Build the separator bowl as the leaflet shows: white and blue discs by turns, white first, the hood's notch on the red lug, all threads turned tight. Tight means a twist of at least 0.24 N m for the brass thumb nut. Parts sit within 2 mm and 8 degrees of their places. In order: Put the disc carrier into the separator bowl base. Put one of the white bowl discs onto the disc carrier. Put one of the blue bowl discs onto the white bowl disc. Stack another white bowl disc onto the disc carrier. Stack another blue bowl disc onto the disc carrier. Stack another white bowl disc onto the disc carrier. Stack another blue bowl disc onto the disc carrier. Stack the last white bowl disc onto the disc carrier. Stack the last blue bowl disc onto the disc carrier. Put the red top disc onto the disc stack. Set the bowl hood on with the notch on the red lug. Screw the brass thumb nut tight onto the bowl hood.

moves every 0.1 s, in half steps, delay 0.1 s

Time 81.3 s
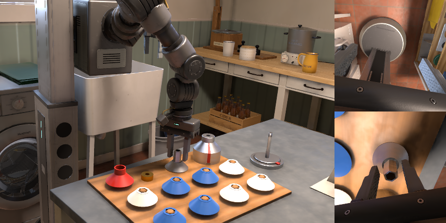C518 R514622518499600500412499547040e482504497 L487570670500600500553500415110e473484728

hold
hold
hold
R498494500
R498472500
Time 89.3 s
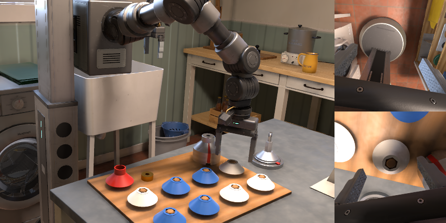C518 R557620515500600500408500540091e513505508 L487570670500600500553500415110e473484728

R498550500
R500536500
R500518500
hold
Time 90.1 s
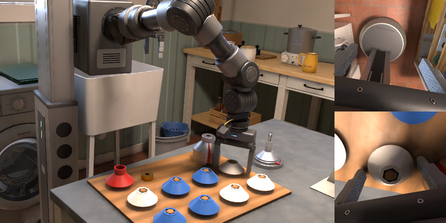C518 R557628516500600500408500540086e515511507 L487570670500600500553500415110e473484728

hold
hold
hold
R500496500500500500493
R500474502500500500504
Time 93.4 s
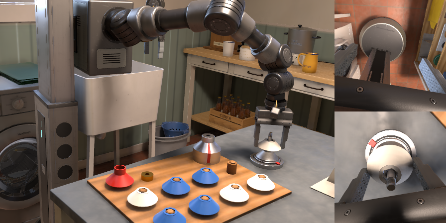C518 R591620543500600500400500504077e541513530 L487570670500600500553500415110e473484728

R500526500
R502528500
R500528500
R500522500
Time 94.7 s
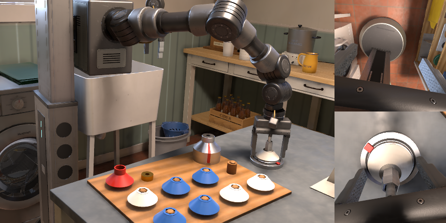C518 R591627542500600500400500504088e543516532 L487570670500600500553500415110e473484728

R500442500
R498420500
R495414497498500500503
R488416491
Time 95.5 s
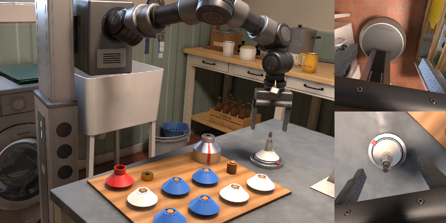C518 R584602537500600500400500504091e528506518 L487570671500600500553500415110e473484728

R415518433e432476454
R415520433e434470464
R413522432e438468471
R412522430e442464478
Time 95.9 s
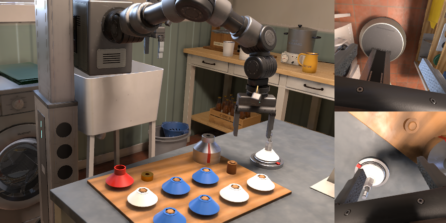C518 R567605524500600500400500504091e514500511 L487570670500600500553500415110e473484728

R413522432
R413522432
R415520433
R420524438
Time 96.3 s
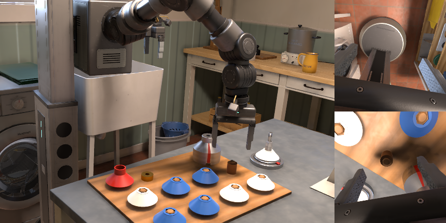C518 R549610510500600500400500504091e504494507 L487570670500600500553500415110e473484728

R430526444
R450530458
R470530474
R485522489
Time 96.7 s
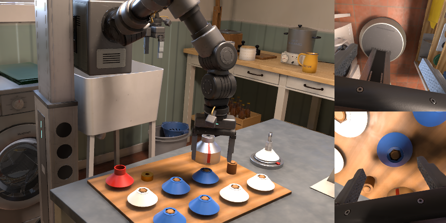C518 R536616499500600500400500504091e500495505 L487570670500600500553500415110e473484728

hold
R498500498
hold
R500500500
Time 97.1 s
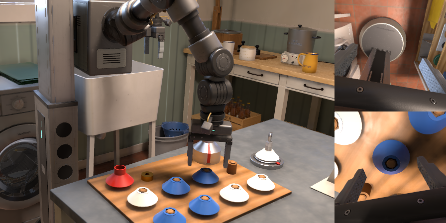C518 R535618498500600499400500504091e500495505 L487570670500600500553500415110e473484728

R500520500
R500544500
R500550502
R500540500
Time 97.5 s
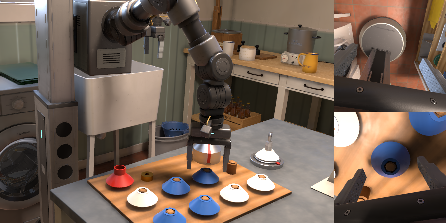C518 R535624498500600499400500504091e503501504 L487570670500600500553500415110e473484728

R500522500
hold
hold
R500498500500500500481
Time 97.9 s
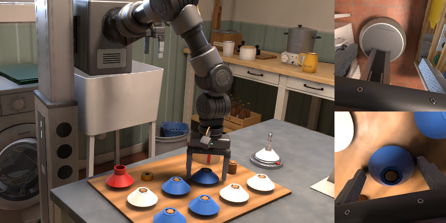C518 R535628498500600499400500504091e504503504 L487570670500600500553500415110e473484728

R500500500
hold
hold
R500498500
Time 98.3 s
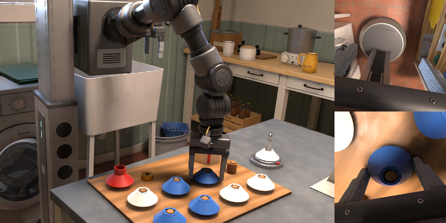C518 R535628498500600499400500504077e504503504 L487570670500600500553500415110e473484728

R503476503500502500500
R508450506500504500493
R526438523500508500504
R548442540500514500500
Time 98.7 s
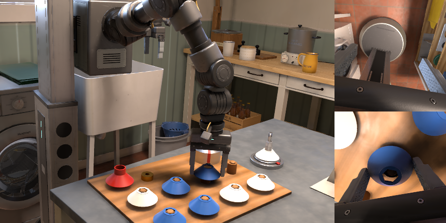C518 R536621499500600499400500506077e502498505 L487570670500600500553500415110e473484728

R570452558500520500500
R584462565500522500500
R590468570500522500500
R588470572500520500500
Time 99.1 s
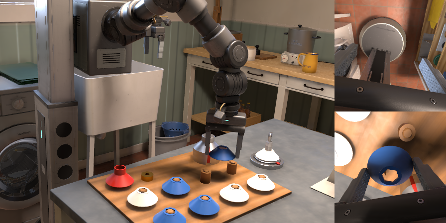C518 R551612511500600499402500519077e507499507 L487570670500600500553500415110e473484728

R590470572500520500500
R588470570500520500500
R578474562500518500500
R565478553500514498500
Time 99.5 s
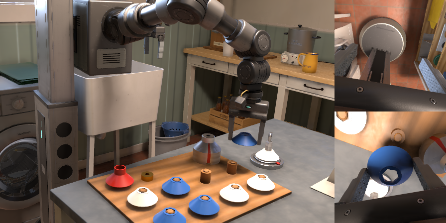C518 R569606525499600500406500534077e519509510 L487570670500600500553500415110e473484728

R553480543500512498500
R550480540502512500500e544512531
R552484541502514500500e548472549
R555486545500514498500e551456560
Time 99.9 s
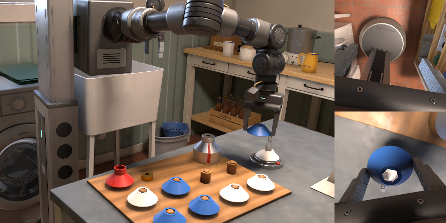C518 R580602534499600500410499543077e528511517 L487570670500600500553500415110e473484728

R549494544500512498500
R539508536502512500500
R526516523502510500500
R512512509
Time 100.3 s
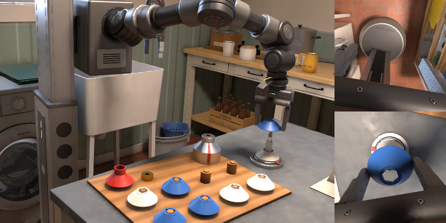C518 R590602542499600500414499551077e536507526 L487570671500600500553500415110e473484728

hold
hold
hold
hold
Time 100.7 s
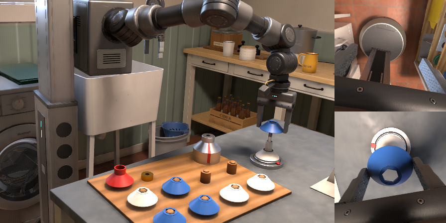C518 R591603542500600500415500552077e537507527 L487570670500600500553500415110e473484728

R500520500
R500542500500502500500
R498558498
R500560500
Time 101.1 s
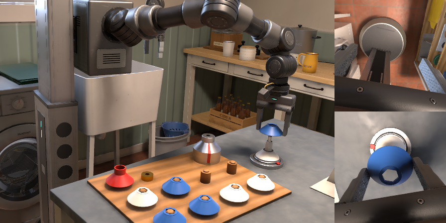C518 R591609542499600500415500553077e538511527 L487570670500600500553500415110e473484728

R500552500
R500536500
R500524502
R498520500
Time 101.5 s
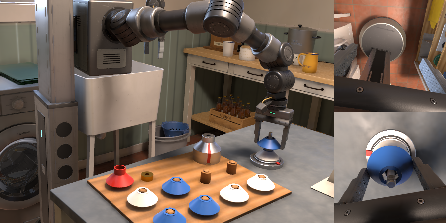C518 R591618542499600500415500553077e540515529 L487570670500600500553500415110e473484728

R500522500
R498526500
R500528502
R500526500
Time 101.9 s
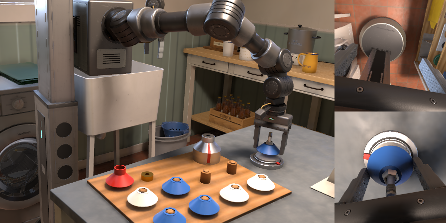C518 R590624542500600500415500553077e542517530 L487570670500600500553500415110e473484728

R500516500
hold
hold
hold
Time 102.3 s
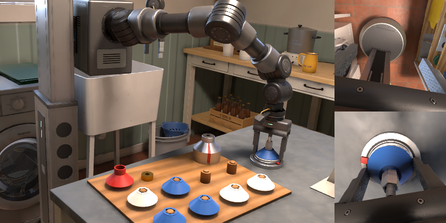C518 R591626542500600500415500553077e542518530 L487570670500600500553500415110e473484728

hold
R500500500500500500511
hold
hold
hold
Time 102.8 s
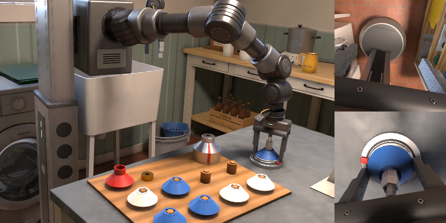C518 R591627542500600500415500553088e542518530 L487570670500600500553500415110e473484728

R498494500
R500466500
R500436500
R500414502
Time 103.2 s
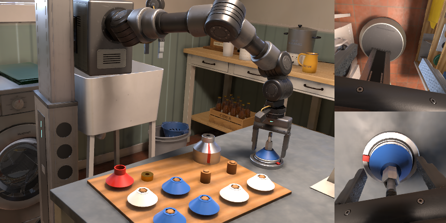C518 R591620542500600500415500553088e540515528 L487570670500600500553500415110e473484728

R498408498500500500503
R494410483
R487428462
R478462431
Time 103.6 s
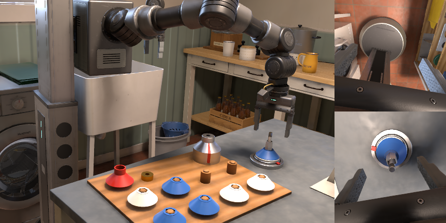C518 R590602539501600500415500553091e534508524 L487570671500600500553500415110e473484728

R468500405
R465526391e458526452
R465536389e463520461
R466536393e466514469
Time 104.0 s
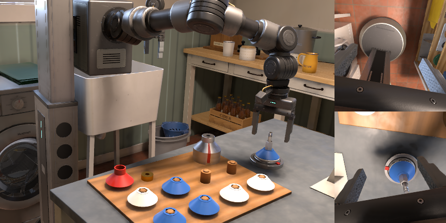C518 R583605518500600501415500553091e526512514 L487570670500600500553500415110e473484728

R464538395
R465538399
R470538411
R479536435
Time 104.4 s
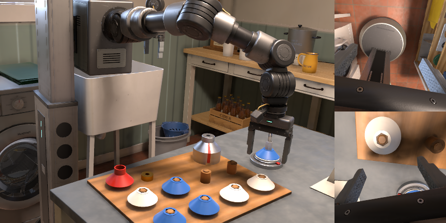C518 R576613498500600501415500553091e521516510 L487570670500600500553500415110e473484728

R487534460
R494522483
hold
R500498500
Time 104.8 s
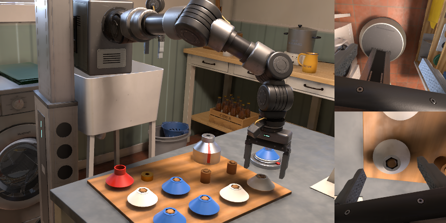C518 R574618493500600500415500553091e521518509 L487570670500600500553500415110e473484728

hold
R500502500
R498516500
R497534503
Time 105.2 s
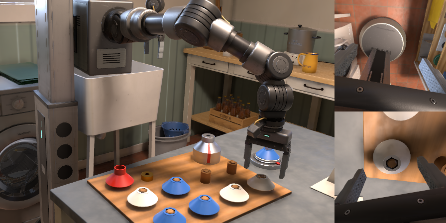C518 R574619493500600500415500553091e521519509 L487570670500600500553500415110e473484728

R497542503
R498538500
R500528498
R500520500
